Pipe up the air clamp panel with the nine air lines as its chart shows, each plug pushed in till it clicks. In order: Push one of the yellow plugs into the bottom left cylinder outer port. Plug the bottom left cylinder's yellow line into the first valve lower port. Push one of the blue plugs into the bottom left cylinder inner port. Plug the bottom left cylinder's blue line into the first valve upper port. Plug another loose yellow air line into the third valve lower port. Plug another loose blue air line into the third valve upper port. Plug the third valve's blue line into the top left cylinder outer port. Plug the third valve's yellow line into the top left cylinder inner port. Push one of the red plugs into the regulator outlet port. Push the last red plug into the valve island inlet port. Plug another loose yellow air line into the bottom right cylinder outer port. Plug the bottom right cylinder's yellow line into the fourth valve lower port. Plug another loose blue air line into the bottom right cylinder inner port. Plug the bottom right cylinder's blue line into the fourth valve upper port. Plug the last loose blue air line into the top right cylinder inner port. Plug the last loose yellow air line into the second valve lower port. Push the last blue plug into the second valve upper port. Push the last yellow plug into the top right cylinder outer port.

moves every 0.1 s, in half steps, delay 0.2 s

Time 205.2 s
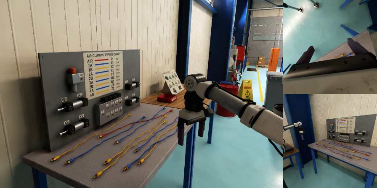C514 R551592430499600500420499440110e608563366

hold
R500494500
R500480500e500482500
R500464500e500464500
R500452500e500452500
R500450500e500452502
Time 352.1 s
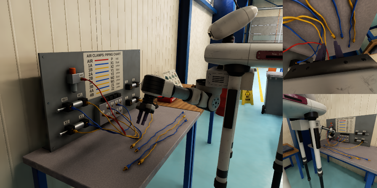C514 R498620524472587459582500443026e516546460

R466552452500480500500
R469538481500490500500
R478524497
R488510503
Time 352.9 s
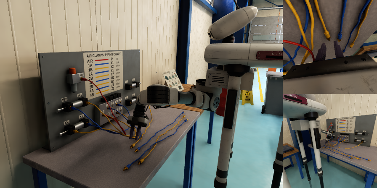C514 R489633510480586454591499458026e518553454

R500506502
R500514506502500502500
R500526506
R500534506e490514510
R500536504
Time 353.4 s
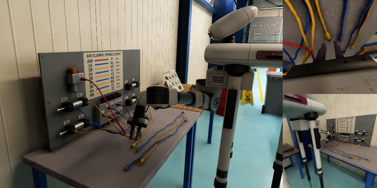C514 R489637511479587455591500458026e517555454

R500532502
R500522500
R500514500
hold
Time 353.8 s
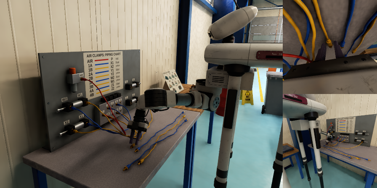C514 R489642512479587455591500459026e515558456

R500504500
hold
hold
hold
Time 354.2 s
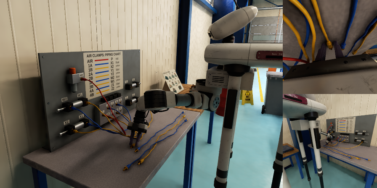C514 R489643512479587455591501458026e515559456

R500500500500500500474
hold
hold
hold
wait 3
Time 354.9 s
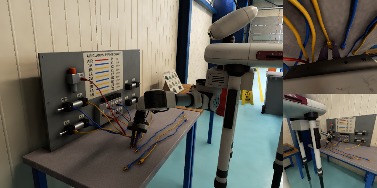C514 R489643512479587455591501458013e515559456

hold
R502492498
R506482496498500498500
R514464493498508498500
R520446491500516500500
R526424493502524500500e539440472
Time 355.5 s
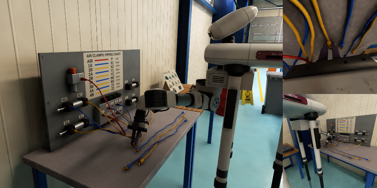C514 R491640511479587455590499457013e516556455

R528408499500530498500e543432474
R519398525500536498500e532436493
R506398552500538500500e515444513
R488416586500540500500e486460541
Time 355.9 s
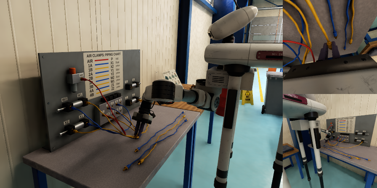C514 R496622512470587461579500439013e524544450

R477438609500542500500e463476564
R468460625500544500500e450488580
R466472629500544500500e450496584
R468482631500544500500e442530582
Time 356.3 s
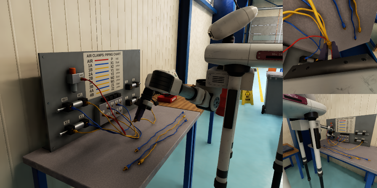C514 R491607535458587472554499416013e519538462

R468486631500544500500e444544580
R466492631502544500500e456530582
R466492631502544502500
R466494631502544502500
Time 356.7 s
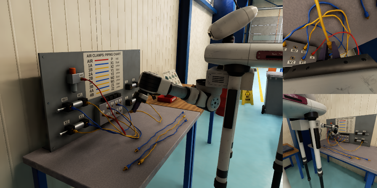C514 R484604562452587486526499404013e508543479

R466496631500544500500
R464498631500544500500e482514583
R466498631502544500500e488512582
R466504629502542502500e491520578
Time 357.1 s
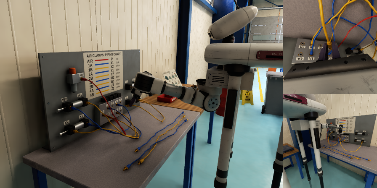C514 R478603586451587499499499400013e503546497

R465520621502542502500e491532574
R468556593502542500500e490546548
R475588559502540500500e489556522
R483598527502534500500e488560495
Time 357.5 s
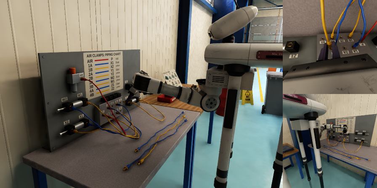C514 R471610611453587516466499406013e501552512

R488584509502526500500e491552488
R492560500500514500500e495536488
R496538500e498520498
R498520500
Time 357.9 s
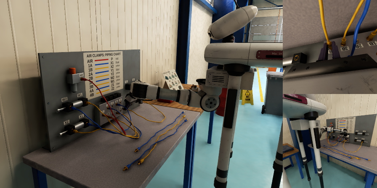C514 R469624614456587523453500412013e499562511

hold
hold
hold
hold
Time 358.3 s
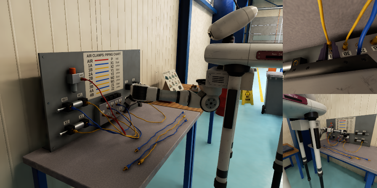C514 R469627614456587523453500412013e499563511

R496500504
R490500510502500500500
R483502511
R481500511
R481500511
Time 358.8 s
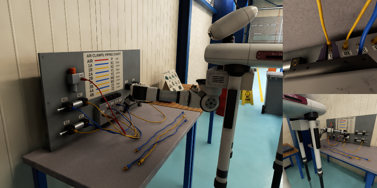C514 R467627615456587524453500412013e499564512

R479500511500500502500
R477502511502500504500
R479502511
R477502511
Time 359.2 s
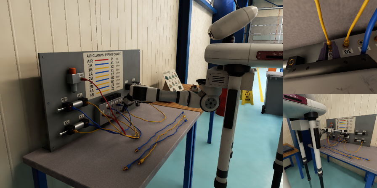C514 R464627617456587524453500412013e499565514

R477504513504500504500e502496504
Re500498504
R482504509
hold
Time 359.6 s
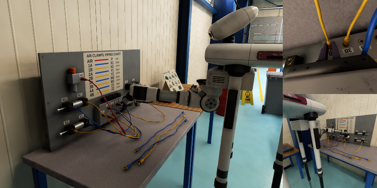C514 R463627617456587524453500412013e500565515

R482504509504502506500
hold
hold
R490504506
R496504502
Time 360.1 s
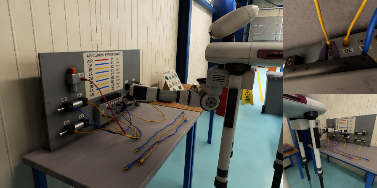C514 R463627617456586524452500412013e499565515

R500504500
R502502498
R504502498
hold
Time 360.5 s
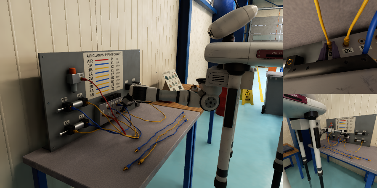C514 R463627617454585525452500412013e499565514

hold
R500500500
hold
hold
hold
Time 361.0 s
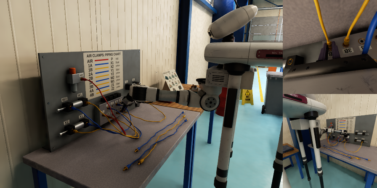C514 R463627617454585525452500412013e499565514

R502500500500500500513
hold
hold
hold
hold
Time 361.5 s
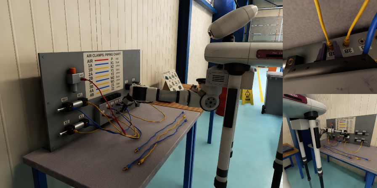C514 R464627617454585525452500412026e499565514

hold
R502490498
R508476496
R518452497500506500500
R532434501500514500500e503464484
R560426509498528498500e505456484
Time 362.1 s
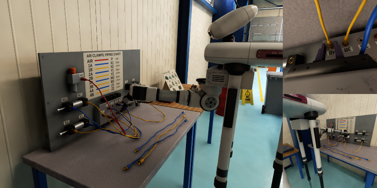C514 R464624617454585525452500412026e499563513

R589434518498538498500e505462484
R613460531500542498500e502482494
R624488542500544498500e501494512
R626512550498546498500e501506528
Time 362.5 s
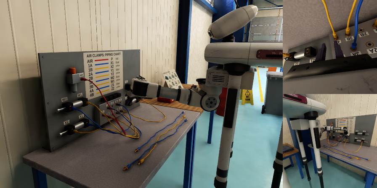C514 R479610619461585534435500424026e500556510

R624520556498546500500e502510542
R621524559500544500500e502518548
R621526561500544498500e505518558
R621526559500546498500e507520560
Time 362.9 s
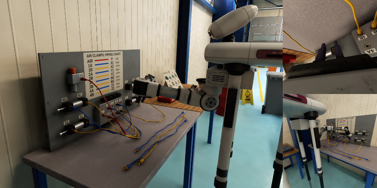C514 R504612629473586544414499449026e501558518

R622526555498546498500e511520565
R624524550500546500500e513520563
R626524544500544500500e517518565
R631522534500544498500e519520563
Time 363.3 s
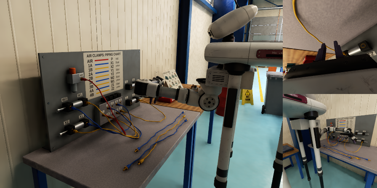C514 R529617641489586550402500479026e503561531

R631520528498544498500e521516561
R633520522498546500500e525516563
R631522520500546500500e531520567
R629526522500544500500e531524563
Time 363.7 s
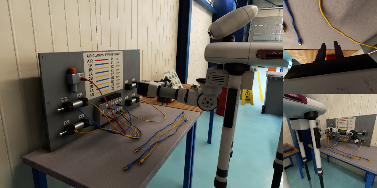C514 R556622648505586550401500510026e507565544

R621532523500542500500e537524566
R601534525500536500500
R575534525500526498500
R545526522500514500500
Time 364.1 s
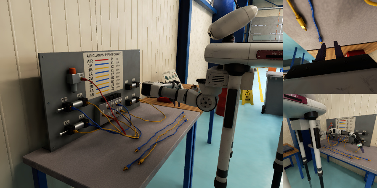C514 R582627653520587546409499541026e515570558

R525520517
R510510510
hold
hold
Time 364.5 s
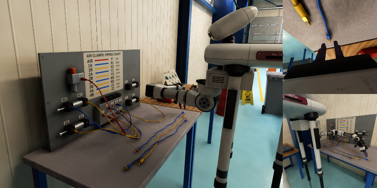C514 R591632657524587544413499549026e519573563

R500500500
hold
hold
R500506502500500498500
R502514504498502498500
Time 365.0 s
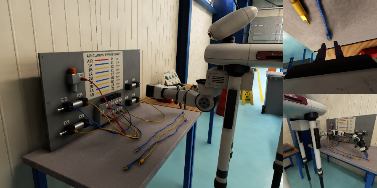C514 R591633657524587544413499548026e519573563

R502528504
R502536504500502500500
R500536502
R500530500500502500500
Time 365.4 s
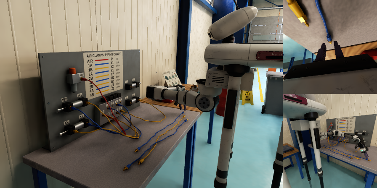C514 R591638658525587543413500550026e520577564

R500522500
R500516500
hold
hold
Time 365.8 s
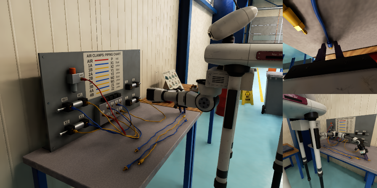C514 R591643658525587543414501550026e520580564

hold
hold
hold
R500500500500500500474
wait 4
R500502500
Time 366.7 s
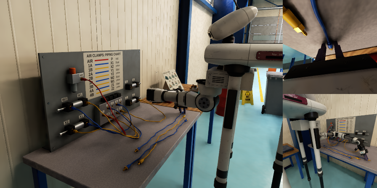C514 R591643658525587543413501550015e520580564

hold
hold
R500492500e500486502
R500480500500498502500
R496456502502490502500
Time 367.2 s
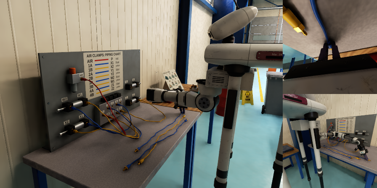C514 R591642658525587543413501550013e520579564

R490434502502480500500
R474412503500468500500e492446492
R456398504500460500500e493432488
R432394507500456500500e489432479
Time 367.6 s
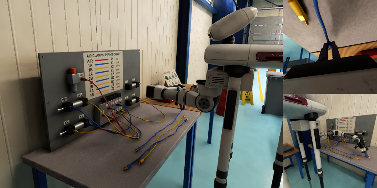C514 R589630658519587546408500538013e519572563

R412404506500452500500e487444473
R392408507500450500500e485442467
R384422503500450500500e486450465
R376432498500450500500e486456463
